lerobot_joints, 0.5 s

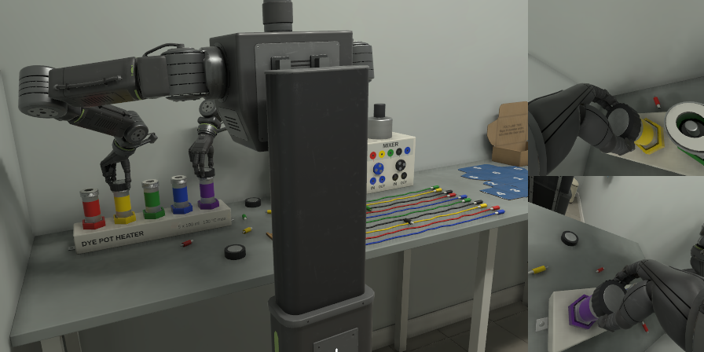R joints 81 7 -103 61 127 -70 -90, 484 59 180, 0 -1 -100, -69 73 -1, 53, tips 12 7 105, 20 72 105, 5 73 105, -8 34 54, -18 33 49. L joints 85 65 -112 115 36 -71 101, 496 322 179, 0 1 -100, -84 -54 0, 53, tips 13 -7 105, 20 -73 105, 5 -73 105, -8 -34 54, -18 -33 48. Torso joints 898. Base. Camera -825 453 528, 88 -40 -27, -43 -90 -4
{"right_j1.pos": 80.7, "right_j2.pos": 6.5, "right_j3.pos": -102.5, "right_j4.pos": 60.7, "right_j5.pos": 126.7, "right_j6.pos": -69.9, "right_j7.pos": -90.4, "right_grip.pos": 66, "right_thumb_x.pos": 11.8, "right_thumb_y.pos": 6.9, "right_thumb_z.pos": 104.8, "right_index_x.pos": 20.0, "right_index_y.pos": 72.4, "right_index_z.pos": 105.4, "right_middle_x.pos": 5.2, "right_middle_y.pos": 72.8, "right_middle_z.pos": 105.3, "right_ring_x.pos": -8.4, "right_ring_y.pos": 33.8, "right_ring_z.pos": 53.5, "right_little_x.pos": -17.6, "right_little_y.pos": 32.9, "right_little_z.pos": 48.7, "left_j1.pos": 85.2, "left_j2.pos": 64.8, "left_j3.pos": -111.6, "left_j4.pos": 115.4, "left_j5.pos": 36.5, "left_j6.pos": -70.6, "left_j7.pos": 101.1, "left_grip.pos": 66, "left_thumb_x.pos": 12.8, "left_thumb_y.pos": -7.1, "left_thumb_z.pos": 104.9, "left_index_x.pos": 19.8, "left_index_y.pos": -72.7, "left_index_z.pos": 105.3, "left_middle_x.pos": 4.7, "left_middle_y.pos": -72.6, "left_middle_z.pos": 105.4, "left_ring_x.pos": -8.3, "left_ring_y.pos": -33.7, "left_ring_z.pos": 53.6, "left_little_x.pos": -17.8, "left_little_y.pos": -32.9, "left_little_z.pos": 48.5, "t1.pos": 897.9, "forward.pos": 0.0, "left.pos": 0.0, "turn_left.pos": 0.0}

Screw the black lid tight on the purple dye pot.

{"right_j1.pos": 91.6, "right_j2.pos": 16.1, "right_j3.pos": -118.8, "right_j4.pos": 87.3, "right_j5.pos": 114.1, "right_j6.pos": -27.9, "right_j7.pos": -31.9, "right_grip.pos": 46, "right_thumb_x.pos": 14.6, "right_thumb_y.pos": 23.9, "right_thumb_z.pos": 103.3, "right_index_x.pos": 19.0, "right_index_y.pos": 61.5, "right_index_z.pos": 104.4, "right_middle_x.pos": 5.3, "right_middle_y.pos": 62.4, "right_middle_z.pos": 103.3, "right_ring_x.pos": -8.4, "right_ring_y.pos": 33.8, "right_ring_z.pos": 50.9, "right_little_x.pos": -17.3, "right_little_y.pos": 32.9, "right_little_z.pos": 45.3, "left_j1.pos": 92.0, "left_j2.pos": 73.6, "left_j3.pos": -119.8, "left_j4.pos": 108.8, "left_j5.pos": 58.5, "left_j6.pos": -29.6, "left_j7.pos": 33.7, "left_grip.pos": 46, "left_thumb_x.pos": 12.9, "left_thumb_y.pos": -24.9, "left_thumb_z.pos": 102.9, "left_index_x.pos": 18.8, "left_index_y.pos": -61.8, "left_index_z.pos": 105.3, "left_middle_x.pos": 5.5, "left_middle_y.pos": -63.3, "left_middle_z.pos": 103.4, "left_ring_x.pos": -8.3, "left_ring_y.pos": -33.7, "left_ring_z.pos": 51.0, "left_little_x.pos": -17.5, "left_little_y.pos": -33.4, "left_little_z.pos": 45.4, "t1.pos": 900.7, "forward.pos": 0.0, "left.pos": 0.0, "turn_left.pos": 0.0}
